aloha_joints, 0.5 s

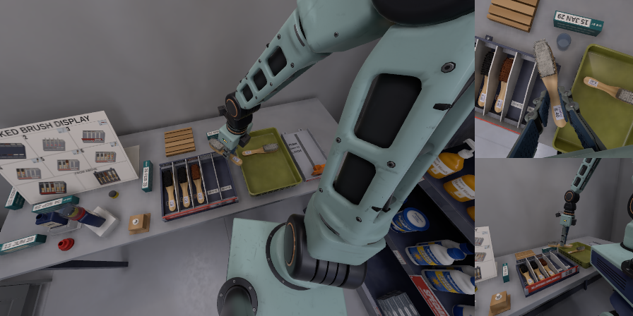R joints 2 18 35 133 -13 22 -13, 359 213 134, 11 17 -98, 82 -57 0, 21. Torso joints 394. Base. Camera -11 142 696, 53 6 -85, 11 -99 0
[0.041, 0.313, 0.605, 2.322, -0.233, 0.383, -0.234, 0.15, 0.394, 0.000, 0.000, 0.000]

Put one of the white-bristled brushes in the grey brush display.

[-0.400, 0.240, 0.412, 2.366, -0.309, 0.409, 0.473, 0.10, 0.394, 0.000, 0.000, 0.000]
